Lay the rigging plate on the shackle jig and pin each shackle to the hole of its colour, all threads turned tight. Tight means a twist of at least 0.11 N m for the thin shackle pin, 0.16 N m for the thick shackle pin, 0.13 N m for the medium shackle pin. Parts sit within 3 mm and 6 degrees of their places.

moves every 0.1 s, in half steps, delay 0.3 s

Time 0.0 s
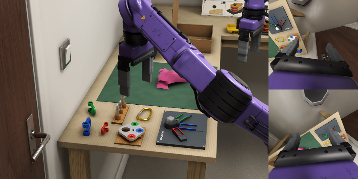C527 R594641591500600500442500418094e666600632 L502635523500600500443500418094e548608458

hold
R500494500 L500494500
R500480500e500482500 L500480500e500482500
R500462500e500464500 L500462500e500462500
R500444500e500448500 L502444499e501446502
R502438499e501444497 L502438499e503442503
R502440499e501446497 L502440499e502444504
R502450499e500448500 L500450500e500450500
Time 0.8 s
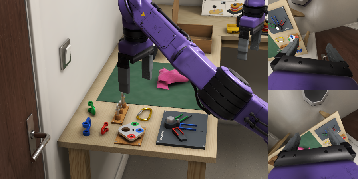C527 R594638591500600500442500418094e666597632 L501632523500600500443500418094e548606458

R500466500e500456504 L500466500e496460495
hold
hold
hold
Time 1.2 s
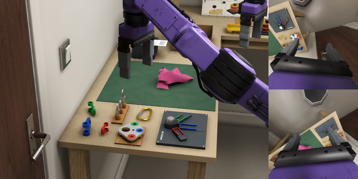C527 R594627591500600500442500418094e666585631 L502621522500600500443500418094e548594458

hold
hold
L500498500
B500500494
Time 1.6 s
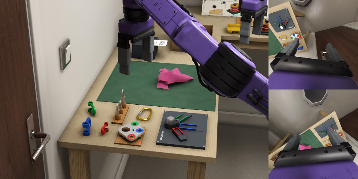C527 R594626591500600500442500418094e666584632 L502620522500600500443500418094e547593458

B501500481
R501500502 L501500502 B503500464
L501500506 B504500449
B505500437
R503500505 B505500428
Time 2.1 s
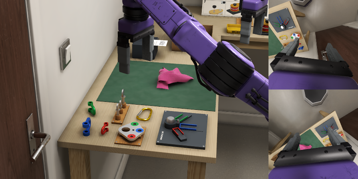C527 R596625593500600500440500420094e671584631 L501620527500600500440500420094e544593463

L504498502 B506500422
L503498501 B506500422
B505500425
B505500433
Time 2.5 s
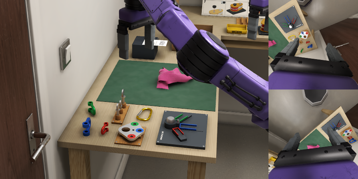C527 R606626602500600500429500430094e684584628 L503620551500600500429500430094e536593479

B504500443
L500500497 B504500458
R497500497 L498500496 B502500474
L497500495
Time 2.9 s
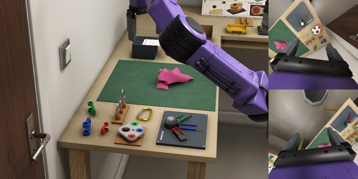C527 R622626611500600500416500446094e704584620 L511620583500600500416500446094e528593505

L495500493
L497500495
hold
hold
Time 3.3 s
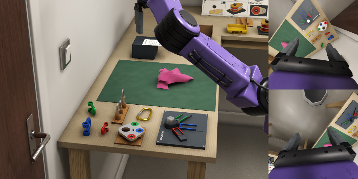C527 R629626614500600500411500454094e712584616 L516620595500600500411500454094e527593516

hold
R500500500
hold
hold
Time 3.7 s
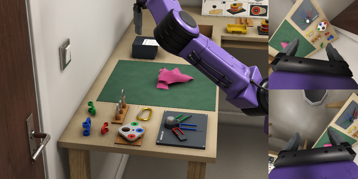C527 R629626613500600500411500453094e711584616 L515620594500600500412500453094e527593516

hold
hold
E504504
E524521
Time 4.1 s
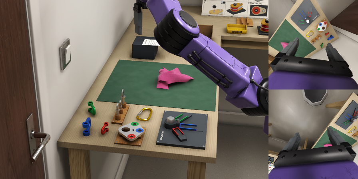C527 R628626613500600500412500453094e711584616 L515620594500600500412500453094e527593516

E554547
E583572
E597584
E588577
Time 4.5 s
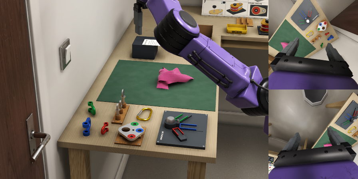C527 R629626613500600500412500453094e711584616 L515620594500600500412500453094e527593516

E560552
hold
hold
hold
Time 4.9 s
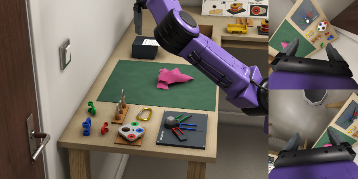C527 R629626613500600500412500453094e711584616 L515620594500600500412500453094e527593516

hold
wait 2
L493528494500508500500
L486560489500516500500
L474600481500526500500
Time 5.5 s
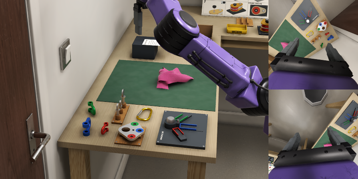C527 R629626613500600500411500453094e711584616 L515620594500600500412500453094e527593516

L467624475500532500500e452582460
L463640470500536500500e453594457
L462644468500536500500e460594459
L462644468500536500500e471588458
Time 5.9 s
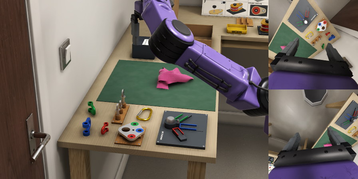C527 R629626613500600500412500453094e711584616 L512634591500600500406500465094e521602511

L465644470500536500500
L465644470500538500500
L465642470500536500500
L466636473500534500500
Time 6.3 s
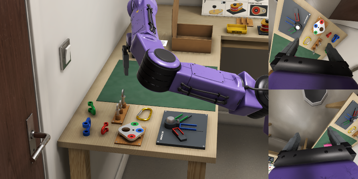C527 R629626613500600500411500453094e711584616 L505660586500600500401500487094e515618503

L473624477500528500500
L483600486500518500500
L492572492
L499542498
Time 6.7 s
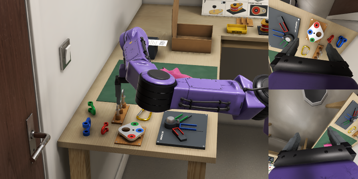C527 R628626613500600500411500453094e711584616 L500682581500600499400500506094e514626499

hold
hold
hold
hold
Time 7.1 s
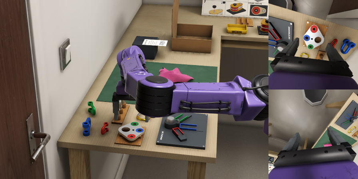C527 R628626613500600500411500453094e711584616 L498694580500600499401500512094e513629498

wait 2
L498518501500502500500
L496536502
L496550502
L496550502501502502500
L500544500
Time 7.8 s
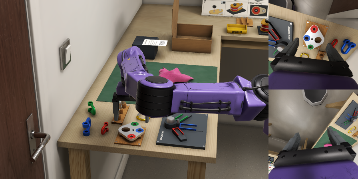C527 R629626613500600500412500453094e711584616 L498696580500600499401500512094e513630499

L500538500
L502524499
hold
L500502500
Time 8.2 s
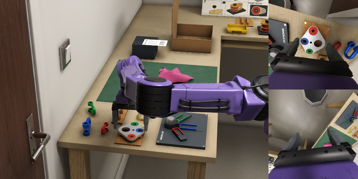C527 R628626613500600500412500453094e711584616 L497704580500600499401500513094e513630500

hold
L500498500502500499484
hold
L500500500500500500500
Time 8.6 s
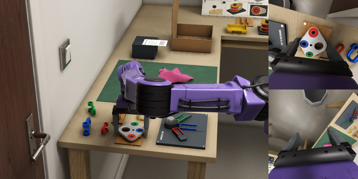C527 R629626613500600500412500453094e711584616 L497707580500600500401500513094e513631500

hold
hold
hold
L500476500
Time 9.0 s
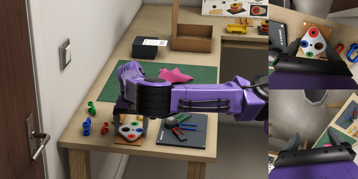C527 R628626613500600500411500453094e711584616 L497707580500600500401500513088e513631500

L503450501
L518426505
L537422510e501494493
L564438516500502500500e501490502
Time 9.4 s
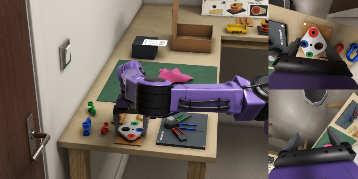C527 R628626613500600500412500453094e711584616 L497704580500600500401500513088e513630499

L584460522e499488513
L604482529500504500500e499480527
L617492532499504498500e498480540
L621498532499504498500
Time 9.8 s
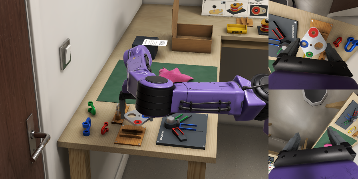C527 R629626613500600500411500453094e711584616 L505693582499600500401499514088e513629499

L616500530499504498500
L595508524
L572518519501504497500
L542530510
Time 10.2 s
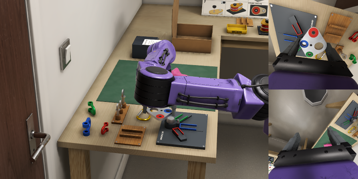C527 R628626613500600500412500453094e711584616 L524692588499600500401499516088e513626504

L520534506
L507526501
hold
hold
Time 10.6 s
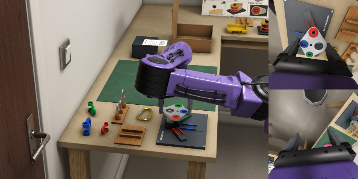C527 R629626613500600500412500453094e711584616 L536695591500600500402500518088e513623512

hold
hold
hold
hold
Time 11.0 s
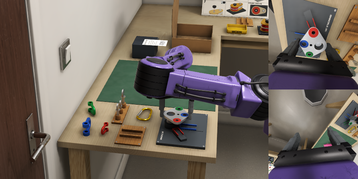C527 R629626613500600500412500453094e711584616 L537698591500600500402500518088e513623513

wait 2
L500502500
L500506500
L500512500
L500512500500502500500
L500514500
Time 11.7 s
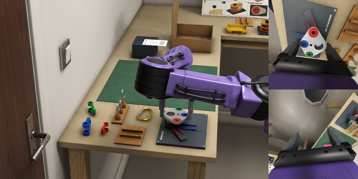C527 R629626613500600500411500453094e711584616 L537698591500600500402500518088e513623513

L500512500
L500512500
L500512500
L500516500
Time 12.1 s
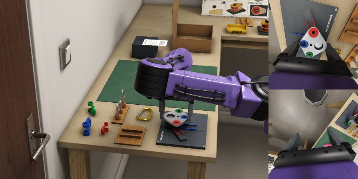C527 R629626613500600500411500453094e711584616 L537701591500600500402500519088e513624514

L500514500
L500510500
hold
hold
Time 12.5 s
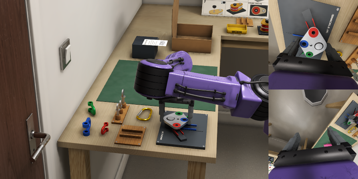C527 R628626613500600500412500453094e711584616 L537703591500600500402500519088e513625514

L500502500500500500500
hold
hold
L500500500
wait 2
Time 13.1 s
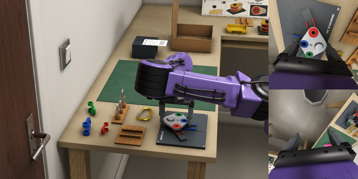C527 R629626613500600500411500453094e711584616 L537703591500600500402500519088e513624514

hold
hold
hold
hold
hold
L500500500500500500510
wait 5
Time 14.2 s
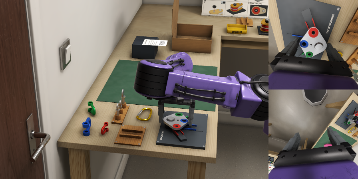C527 R629626613500600500412500453094e711584616 L537703591500600500402500519094e513624514

L500476500
L497454499
L484436498
L465438494500502500500
L437454490500504500500
L413472486498508501460
L390486483498508501460
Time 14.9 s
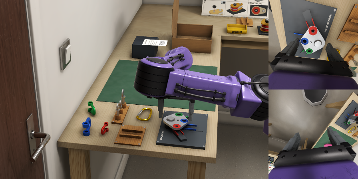C527 R629626613500600500411500453094e711584616 L536697591500600500402500519094e513623512

L374490481500510500460e499522468
L364490479500510500480e499524472
L361490478500512500500
L361488478499510503500
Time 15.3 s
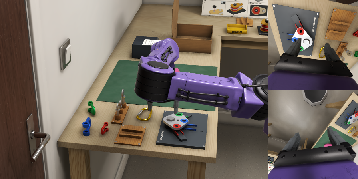C527 R629626613500600500412500453094e711584616 L522691589500600500403500523064e513623506

L364490479499510503500
L373490479499510503500
L385494482501510502500
L409508487
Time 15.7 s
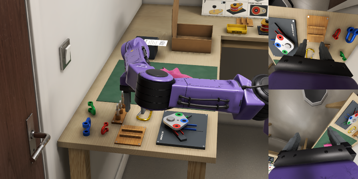C527 R628626613500600500411500453094e711584616 L495688584500600500404500530044e513627503

L432524490501504502500
L461540495
L481544497
L496534500
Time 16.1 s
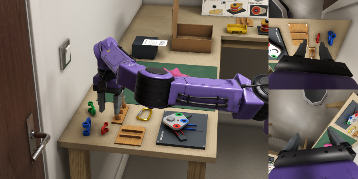C527 R628626613500600500412500453094e711584616 L476688581501600500406500534044e513626506

hold
hold
hold
hold
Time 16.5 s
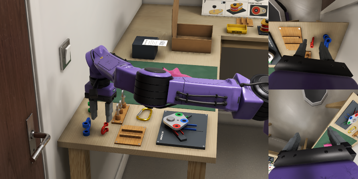C527 R628626613500600500412500453094e711584616 L472695580500600500406500535044e512628507

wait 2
L501526502500502500500
L501552502e496520511
L501572502
L498566501
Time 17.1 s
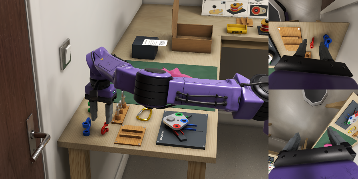C527 R629626613500600500411500453094e711584616 L472695580500600500406500535044e512628507

L498542501
L499520498
hold
L502500499
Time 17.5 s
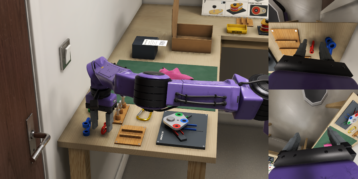C527 R628626613500600500412500453094e711584616 L472707581500600500407500536044e512631509

hold
L501498502500502500460
L500498500500502500460
L500498500500500500465
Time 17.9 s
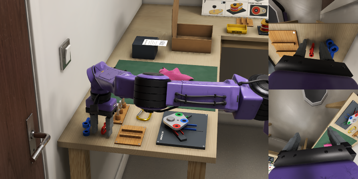C527 R629626613500600500412500453094e711584616 L472708580500600500407500536044e512631509

hold
hold
hold
L500474500
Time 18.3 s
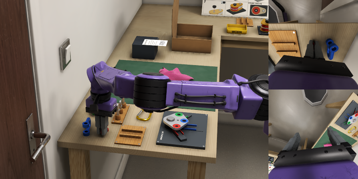C527 R628626613500600500411500453094e711584616 L472708580500600500407500537008e512631509

L503446501
L510418498500498500500
L524410494500494500500
L549422487500486500500
